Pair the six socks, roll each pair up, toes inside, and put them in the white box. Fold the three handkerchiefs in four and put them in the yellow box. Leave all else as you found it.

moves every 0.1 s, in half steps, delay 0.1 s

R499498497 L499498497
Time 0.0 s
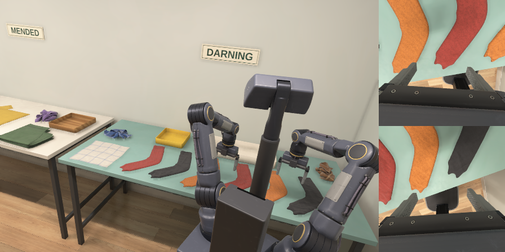C523 R638672495500600500583500444110e654595420 L562682530500600500583500444110e516588476

B503497504
B509488515
B519475530
B528464543
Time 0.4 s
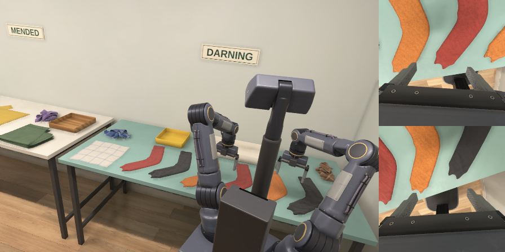C523 R638672497500600500584500446110e656595422 L561682530500600500584500446110e518588476

B535457553
B538455557
B538455558
B536457554
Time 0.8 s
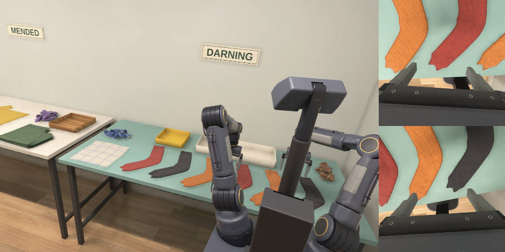C523 R648672509500600500591500459110e675596437 L567682530500600500591500460110e530588471

B529464545
B521475532
B511486518
hold
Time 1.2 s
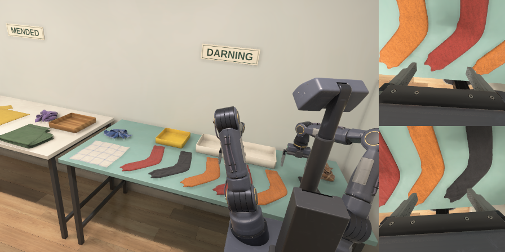C523 R653672520500600500596500471110e690595453 L570682532500600500596500471110e541588467

hold
hold
hold
hold
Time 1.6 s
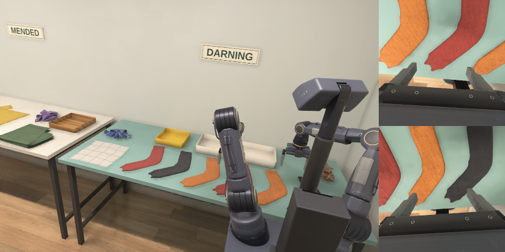C523 R652672520500600500596500471110e690595454 L569682531500600500596500471110e542588467

R501500498
hold
hold
R516510508500512500460 L529508485500492500460
R531522518500526500460 L558516473500486500460
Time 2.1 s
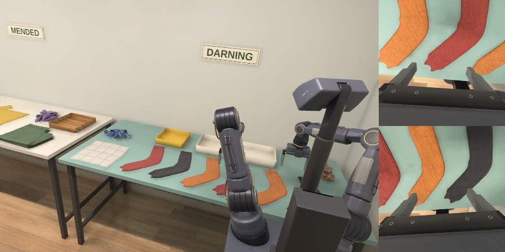C523 R652672521500600500596500471110e690595454 L570682531500600500596500471110e542588467

R541528525500532500460 L575520466500482500460
R540528526500532500500 L572518466500482500500
R538528525500532500500 L571518465500482500460
R538528525502532501460 L570520467501482498461
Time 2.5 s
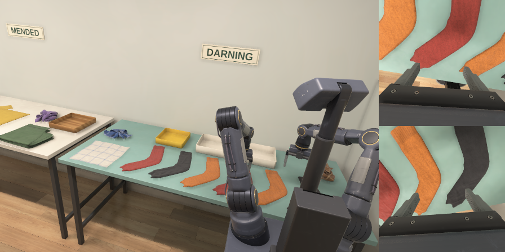C523 R660677525500600499588500452095e691597457 L583686526500600500598500482089e545588470

R538526525503532499470 L572520466501480498500
R538526522501532498500 L572520466500480500500
R537528524500532500500 L571520465500482500500
R538528525500532500500 L572520466500482500500
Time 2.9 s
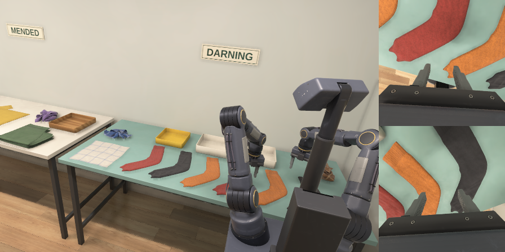C523 R667683531500600500575500433066e692600461 L597690519500600500600500496050e550588474

R538528525500532500500 L572518466501482498500
R538526525501530498500 L570518467499482497500
R538528525503530499500 L570520467498482499500
R538526522502530501500 L569520468500480500500
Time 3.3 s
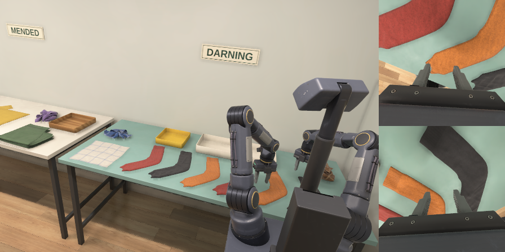C523 R675689537500600499557500418050e693604465 L612694512500600500600500509050e559589479

R540526524500532500500 L572520466500480500500
R537528524500532500500 L570518467501482498500
R536528526501532498500 L571520468501482498500
R538528525501532498500 L570520467500482500500
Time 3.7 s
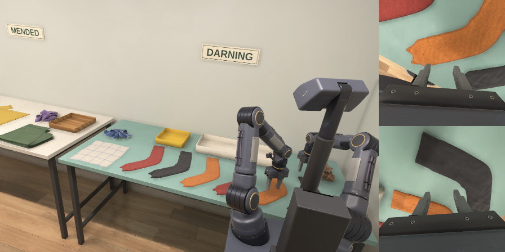C523 R683695542500600500538500407050e694608470 L627699506500600500597500522050e571590483

R538526525500532500500 L571520465500482500500
R538528525500532500500 L570520467501482498500
R537526524500530500500e511534524 L570520467499482497500
R535526523501530498500 L569518468498482499500
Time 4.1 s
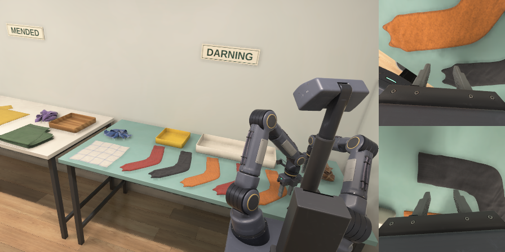C523 R692701548500600499515499401050e695613475 L642703499499600500594500535050e586593483

R537526524503532499500 L570518467500482500500
R534526525502530501500 L564518468501482498500
R522516514500518500500 L539512480501488498500
hold
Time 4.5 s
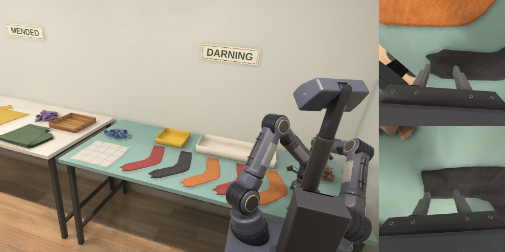C523 R699707553499600500493500400050e696620480 L657707493500600500588500547050e599597481

hold
hold
L498498499
hold
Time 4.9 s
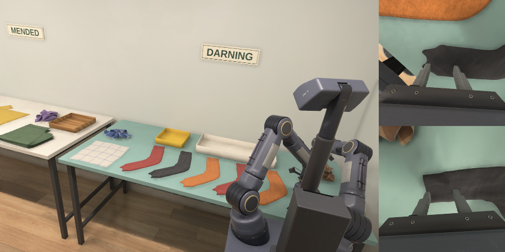C523 R700708554500600500490500400050e696621480 L658708492500600500587500549050e601597481

R497496498
L497496498
R497496498
hold
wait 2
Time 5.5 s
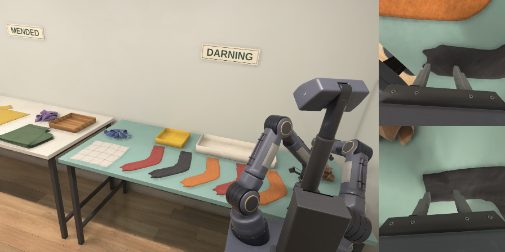C523 R700708553500600500490500400050e696621480 L658708492500600500587500549050e600597481

R498510499 L498510499
R498520499 L498522499
R498528499 L497528501
R498526499 L497528501
R497526501 L498526499
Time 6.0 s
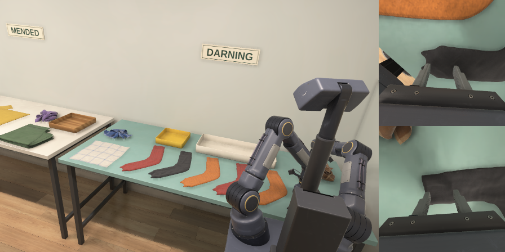C523 R700711554500600500490500400050e696622481 L658711492500600500587500549050e603598481

R497524501 L498526499
R498514499 L500514500
L497506501
hold
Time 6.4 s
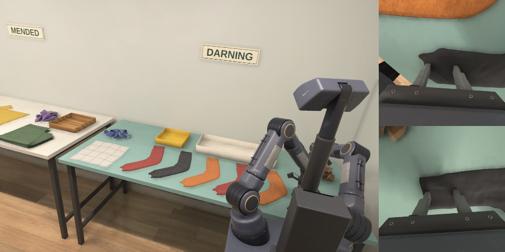C523 R700716554500600500490500400050e697625483 L658716492500600500587500549050e605600482

hold
hold
R498500499 L499500497
R498502499 L499502497
R498504499 L498504499
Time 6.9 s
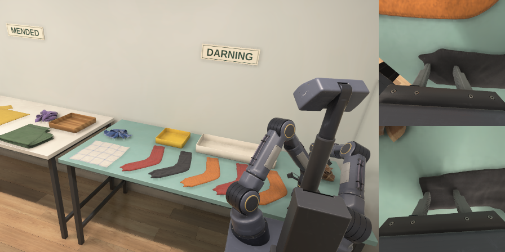C523 R700716554500600500490500400050e697625483 L658717493500600500587500549050e605601482

R498504499 L498504499
R498504499 L498504499
R499506497 L498504499
R499504497500502500500
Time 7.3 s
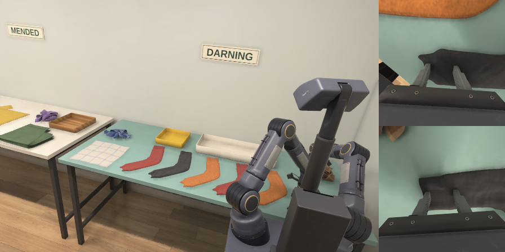C523 R700717554500600500490500400050e697625483 L658717492500600500587500549050e606601482

hold
hold
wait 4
R498504496500500500497 L500502500500500500497
R498504492500500500508 L505502503
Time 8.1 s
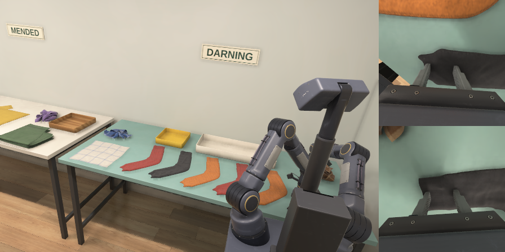C523 R700717554500600500489500401050e697625483 L658717492500600500587500549050e606601482

R497504486 L508504505
R498504484500500500497 L509502504500500500497
R498504484 L509502504
R498504484 L509504504500500500497
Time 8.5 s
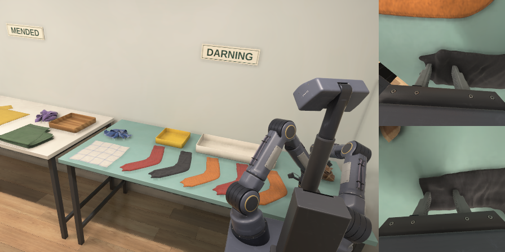C523 R700717552500600501489501401048e697624482 L660717494500600500587500549044e607602483

R498504482498500499508 L508504505
R497504483498500499497 L508502505500500500497
R497504486 L508504505
L504504501500500500497
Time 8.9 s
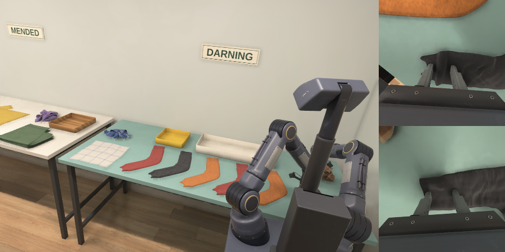C523 R700717549500600500489500401045e697622480 L662717495500600500587500549038e608603483

R499504494500500500497
L498502499500500500497
R499504497500500500497
L498504499500500500497
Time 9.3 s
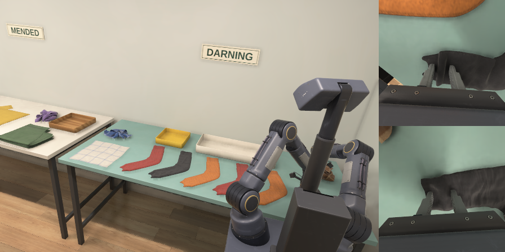C523 R700717549500600501489501401036e697621480 L663717495500600500587500549032e608603484

R499504497500500500497
L497504498499500502497
R499502497500500500497
L497504498500500500497
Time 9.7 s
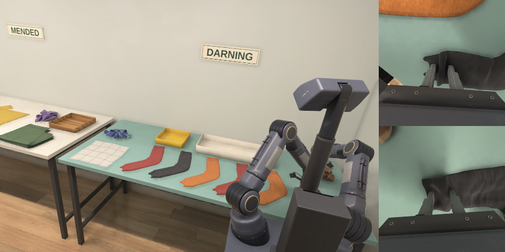C523 R700717549500600501489501401030e697621480 L663717495500600500587500549026e608603484

R498502499498500499497
L497504498500500500497
R497502498500500500497
L498504499499500502497
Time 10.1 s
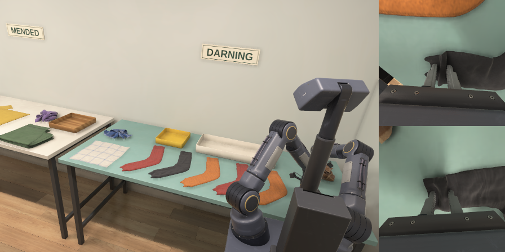C523 R700717549500600500489500401025e697621480 L663717495500600500587500549021e608603483

R498502496500500500497
L497504498500500500497
R499502497500500500497
L497504498500500500497
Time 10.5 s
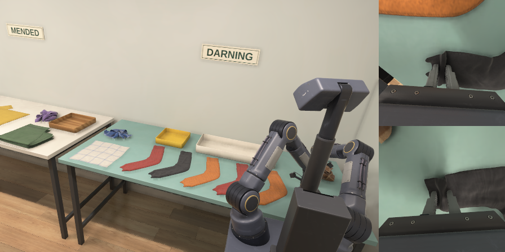C523 R699717549500600500489501401019e697621480 L663717495500600500587500549015e608603484

R498502499500500500497
L497504498499500502497
R498504499500500500497
L497504498500500500497
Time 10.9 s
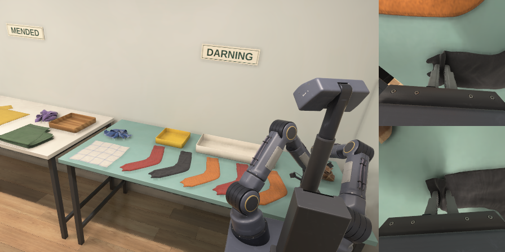C523 R700717549500600501489501401013e697621480 L663717495500600500587500549010e608603484

R498502496500500500497
L498504499500500500497
R499502497498500499497
hold
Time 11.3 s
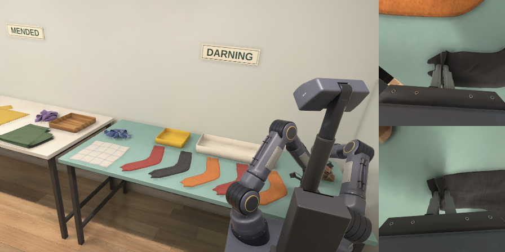C523 R700717549500600501489501401006e697621479 L663717495500600500587500549003e608603483

R498504499500498500497
hold
L497504498499500502506
R499502497
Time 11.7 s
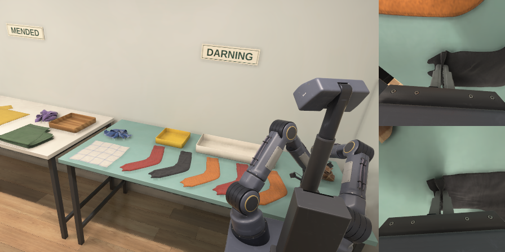C523 R700717549500600501490501401004e697621480 L663717495500600500587500549003e608603483

L497502498
R498502499500500500506
hold
L498504499
hold
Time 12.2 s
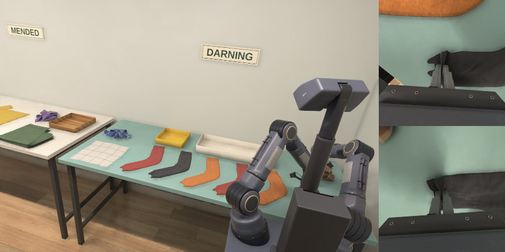C523 R700717549500600501490501401004e697621480 L663717495500600500587500549004e608603484

hold
hold
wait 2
R498476496 L497476498
R499450497 L497450498
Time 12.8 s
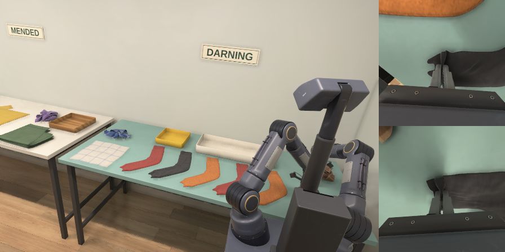C523 R700717549500600501490501401004e697621480 L663717495499600500587500549004e609603484

R498430499 L498432499
R496430499 L498432499
R496432499 L498432499
R498432499 L498432499
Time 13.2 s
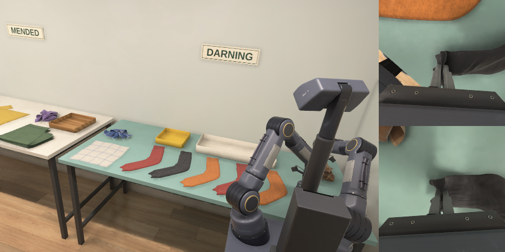C523 R700706549500600501490501401004e696616476 L663706495499600500587500549004e603598481

R498434499 L496434499
R493432500 L493434500
R481438504 L481438504
R468444508 L467444507
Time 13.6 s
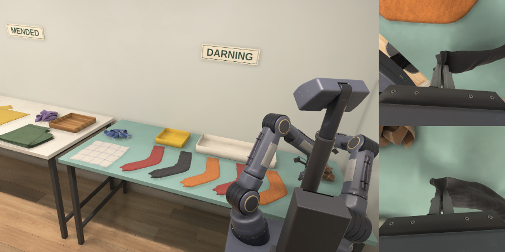C523 R699692549500600501490501401004e695611473 L662692495500600500587500549004e596594478

R456454512 L455454511
R448460514 L447462515
R441474517 L443474518
R437484519 L439484517500500500500
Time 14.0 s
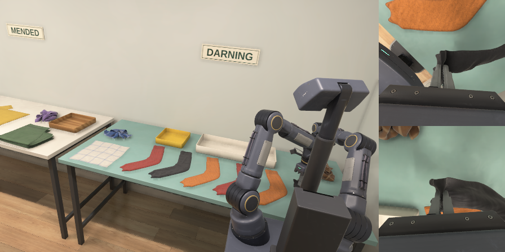C523 R691682551500600501490501401004e690609474 L654682498500600500587500549004e586590476

R437492519 L436492518
R437492519 L436494518
R436496518 L436496518
R437496516e472516525 L437498516
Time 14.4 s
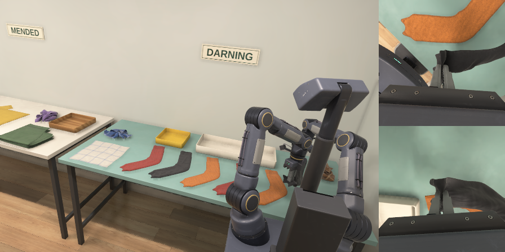C523 R678679556500600501490501401004e683611478 L641679502500600500587500549004e575587475

R439498517e472518525 L436498518
R441498517e469520525 L441498517
R460498510500500500500e479514517 L463498509
Re492508509
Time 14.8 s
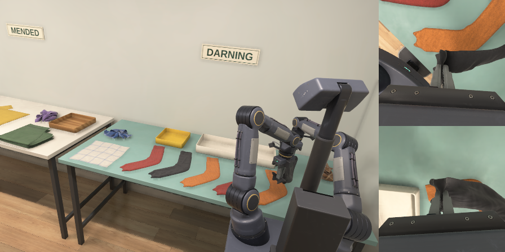C523 R665679560500600500490500401004e677614482 L628679505500600500587500549004e566586473

hold
L501500498
hold
hold
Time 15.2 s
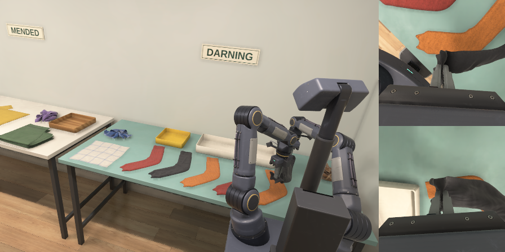C523 R664679560500600500490500401004e676614483 L626679506500600500587500548004e564586473

hold
R501500498
hold
hold
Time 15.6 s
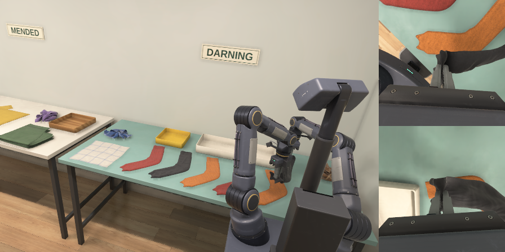C523 R664679560500600500490500401004e676614483 L626679506500600500587500549004e564586473

hold
hold
hold
hold
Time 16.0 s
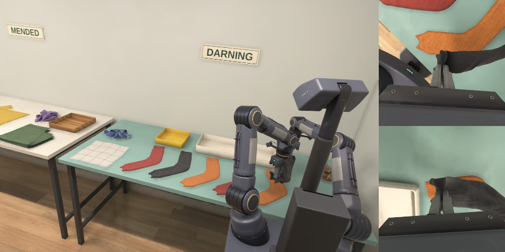C523 R664679560500600500490500401004e676614483 L626679506500600500587500549004e564586473

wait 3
B500501500
B500505500
R499498497 B500513500
B500521500
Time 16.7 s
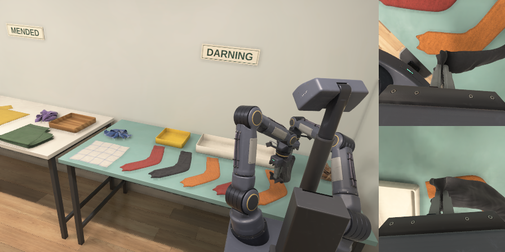C523 R663679560500600500490500401004e675614483 L626679506500600500587500549004e564586473

B500529500
B500535500
B501542500
B501549500
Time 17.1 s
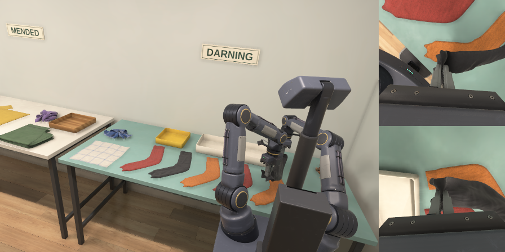C523 R651679564500600501490501401004e665614486 L613679510500600500587500549004e553586476

B500554499
B500559499
B500563500
B501568500
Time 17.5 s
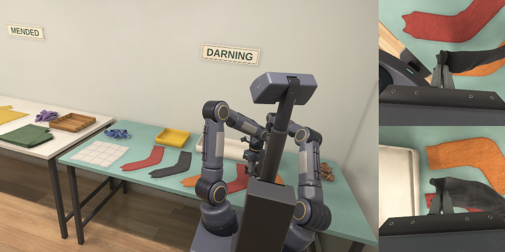C523 R629679571500600501490501401004e644614492 L591679517500600500588500548004e532586483

B501573500
B501574500
B500574500
B500575499
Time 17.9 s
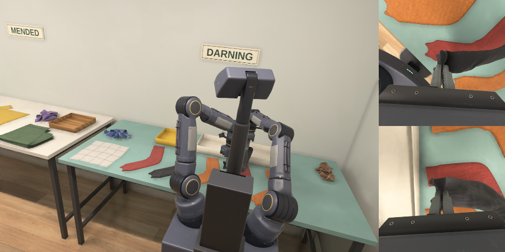C523 R600679580500600500490500401004e616614501 L562679526500600500587500548004e504586492

B500575499
B501573500
B501573500
B501570500
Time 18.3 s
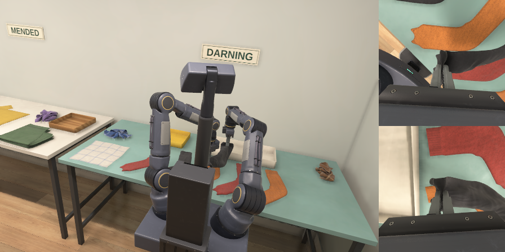C523 R571679589500600500490501401004e586614510 L533679535500600500588500548004e475586501

B500567500
B500562500
B500556500
B500551500
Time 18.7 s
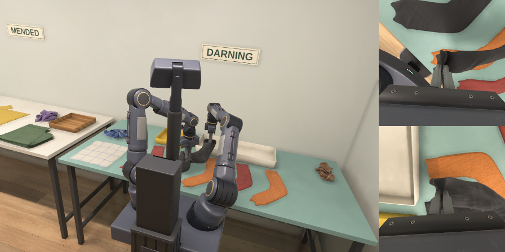C523 R544679597500600500490500401004e559614519 L507679543500600500588500548004e448586509

B500545500
B501540499
B501532499
B500524500
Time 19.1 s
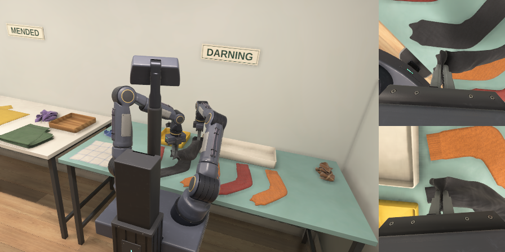C523 R527679603500600500489500401004e541614524 L489679549500600500588500548004e429586515

B500517500
B500509500
hold
hold
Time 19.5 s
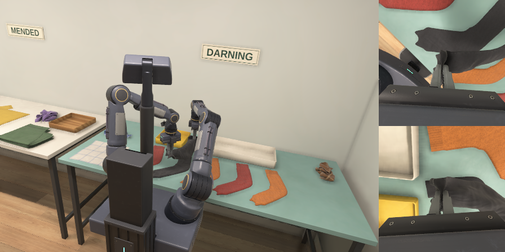C523 R521679605500600500489500401004e534614527 L484679551500600500588500548004e422586517

hold
hold
hold
hold
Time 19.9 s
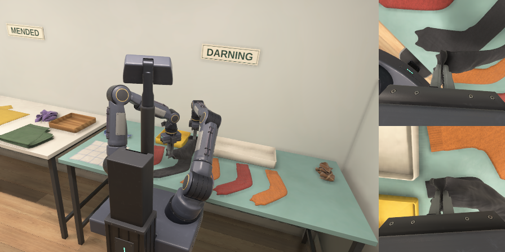C523 R522679604500600500489500401004e534614527 L484679550500600500588500548004e422586517

hold
hold
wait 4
R499514497 L501514498
R499530497 L500530500
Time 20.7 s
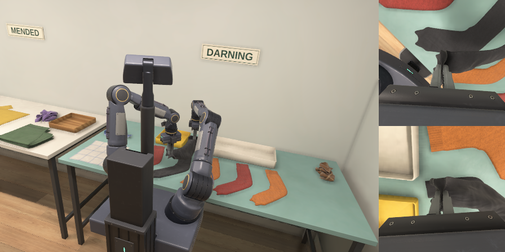C523 R522679604500600501489501401004e534614527 L484679550500600500588500548004e422586517

R501538498 L500538500
R500538500 L498540499
R498538499 L498538499
R497538498 L497538501
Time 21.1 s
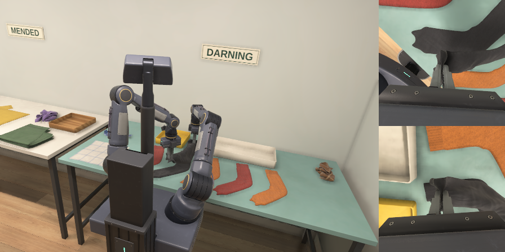C523 R522687605500600500489500401004e534616528 L484687551500600500588500548004e425587520

R497536498 L497538501
R497536498 L497538501
R496538499500502500500 L496538499
R493538500 L494536501
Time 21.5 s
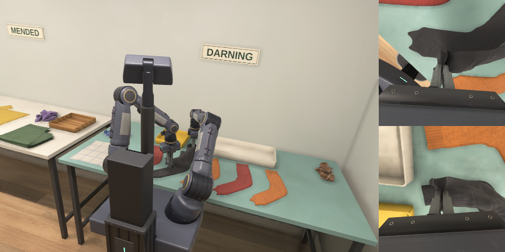C523 R521695605500600500489500401004e534618529 L484696551500600500588500548004e429588523

R489534502 L491534503
R483532503 L483532503
R478528505 L478530505
R474526507 L475528505
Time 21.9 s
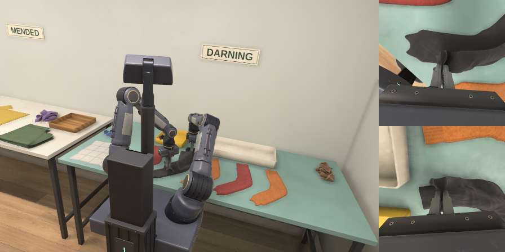C523 R519703605500600500488500401004e533621531 L481703552500600500588500548004e431590526

R474526507 L474526507
R475526505 L474524507
R473528504 L473526504
R475526505 L475528505
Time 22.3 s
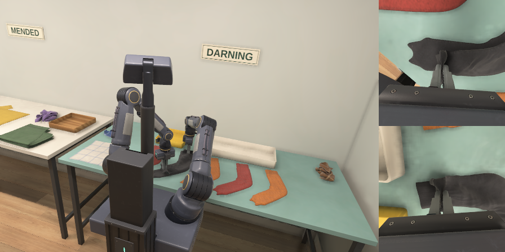C523 R513709607500600500488500401004e530624534 L476709554500600500588500548004e431591528

R477528506 L475528505
R477526506 L477526506
R484516502 L486516503
hold
